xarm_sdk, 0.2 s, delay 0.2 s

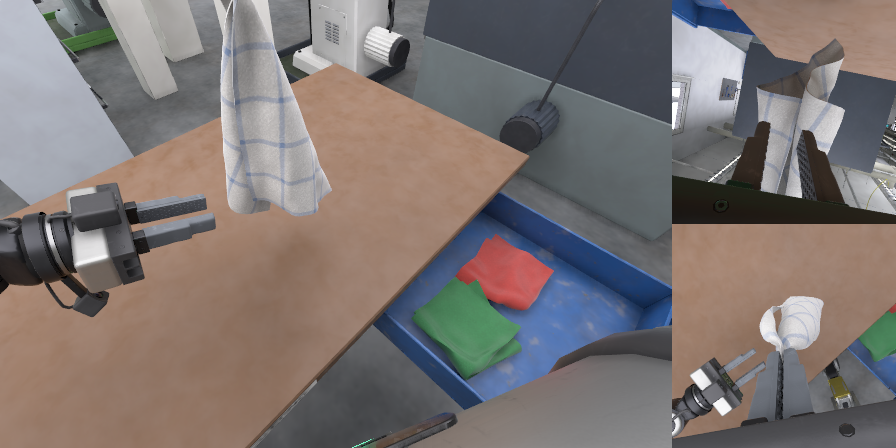R 441 -47 1262, 17 0 -99, -14 -99 -3, 2. L 397 53 1037, 21 -95 -24, 98 22 0, 26. Base. Head -19 52. Camera 111 -24 1330, 58 -20 -79, -32 -95 0
right.set_servo_cartesian([441.2, -46.7, 1262.2, -178.5, -9.8, -8.4])
right.set_gripper_position(18)
left.set_servo_cartesian([396.6, 53.2, 1037.0, -180.0, 75.8, 102.8])
left.set_gripper_position(201)
base.move(0.0, 0.0, 0.0)
head.move(-18.9, 52.1)

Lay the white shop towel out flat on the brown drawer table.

right.set_servo_cartesian([441.3, -46.7, 1262.2, -178.5, -9.8, -8.4])
right.set_gripper_position(13)
left.set_servo_cartesian([391.1, 21.9, 1025.7, -180.1, 75.9, 96.4])
head.move(-18.8, 52.0)
